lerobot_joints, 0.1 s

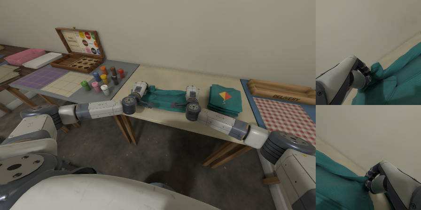R joints 63 24 -89 91 -22 -64 97, 698 -30 37, 72 5 -69, 69 5 72, 0, tips 15 46 121, 23 58 126, 4 57 125, -12 52 121, -28 54 109. L joints 50 57 -75 112 -24 -55 96, 637 243 53, 71 1 -71, -71 -1 -71, 0, tips 14 -46 121, 18 -59 126, 3 -56 125, -12 -51 122, -28 -53 110. Torso joints 604. Base. Camera 126 21 513, 64 18 -75, 27 -96 0
{"right_j1.pos": 62.8, "right_j2.pos": 24.1, "right_j3.pos": -88.9, "right_j4.pos": 90.5, "right_j5.pos": -22.2, "right_j6.pos": -63.6, "right_j7.pos": 97.1, "right_grip.pos": 0, "right_thumb_x.pos": 15.4, "right_thumb_y.pos": 46.1, "right_thumb_z.pos": 121.4, "right_index_x.pos": 23.0, "right_index_y.pos": 58.0, "right_index_z.pos": 125.6, "right_middle_x.pos": 4.1, "right_middle_y.pos": 56.7, "right_middle_z.pos": 124.7, "right_ring_x.pos": -12.4, "right_ring_y.pos": 52.2, "right_ring_z.pos": 121.3, "right_little_x.pos": -28.1, "right_little_y.pos": 54.1, "right_little_z.pos": 109.2, "left_j1.pos": 50.2, "left_j2.pos": 56.9, "left_j3.pos": -75.1, "left_j4.pos": 111.9, "left_j5.pos": -23.6, "left_j6.pos": -54.8, "left_j7.pos": 96.0, "left_grip.pos": 0, "left_thumb_x.pos": 13.9, "left_thumb_y.pos": -45.8, "left_thumb_z.pos": 121.2, "left_index_x.pos": 18.1, "left_index_y.pos": -59.3, "left_index_z.pos": 126.0, "left_middle_x.pos": 3.0, "left_middle_y.pos": -55.9, "left_middle_z.pos": 125.0, "left_ring_x.pos": -12.4, "left_ring_y.pos": -50.9, "left_ring_z.pos": 121.8, "left_little_x.pos": -27.6, "left_little_y.pos": -53.1, "left_little_z.pos": 109.6, "t1.pos": 603.6, "forward.pos": 0.0, "left.pos": 0.0, "turn_left.pos": 0.0}

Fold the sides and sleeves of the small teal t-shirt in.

{"right_j1.pos": 63.2, "right_j2.pos": 24.4, "right_j3.pos": -89.7, "right_j4.pos": 91.7, "right_j5.pos": -22.0, "right_j6.pos": -64.7, "right_j7.pos": 97.4, "right_grip.pos": 0, "right_thumb_x.pos": 18.7, "right_thumb_y.pos": 69.1, "right_thumb_z.pos": 108.7, "right_index_x.pos": 20.0, "right_index_y.pos": 39.2, "right_index_z.pos": 117.5, "right_middle_x.pos": 4.6, "right_middle_y.pos": 49.1, "right_middle_z.pos": 121.3, "right_ring_x.pos": -12.4, "right_ring_y.pos": 52.1, "right_ring_z.pos": 121.3, "right_little_x.pos": -28.0, "right_little_y.pos": 54.1, "right_little_z.pos": 109.2, "left_j1.pos": 49.9, "left_j2.pos": 57.2, "left_j3.pos": -75.0, "left_j4.pos": 112.5, "left_j5.pos": -23.8, "left_j6.pos": -55.1, "left_j7.pos": 96.1, "left_grip.pos": 0, "left_thumb_x.pos": 18.9, "left_thumb_y.pos": -69.7, "left_thumb_z.pos": 108.2, "left_index_x.pos": 19.6, "left_index_y.pos": -38.8, "left_index_z.pos": 117.5, "left_middle_x.pos": 4.9, "left_middle_y.pos": -48.2, "left_middle_z.pos": 120.7, "left_ring_x.pos": -12.4, "left_ring_y.pos": -51.2, "left_ring_z.pos": 121.8, "left_little_x.pos": -27.5, "left_little_y.pos": -53.1, "left_little_z.pos": 109.6, "t1.pos": 602.7, "forward.pos": 0.0, "left.pos": 0.0, "turn_left.pos": 0.0}
